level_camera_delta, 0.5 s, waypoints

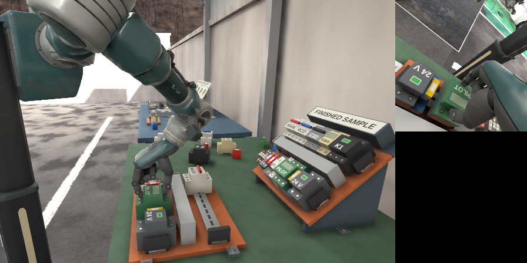R -109 299 527, 0 100 0, -98 0 -21, 25, tips 14 19 124, 15 73 125, 6 45 63, -10 43 56, -22 42 51. Base. Camera 390, 0 27 96, 100 0 0

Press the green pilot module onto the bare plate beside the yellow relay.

R506520489500501499485t501517496i502483497m500500500r500500500l500500500 B500500500
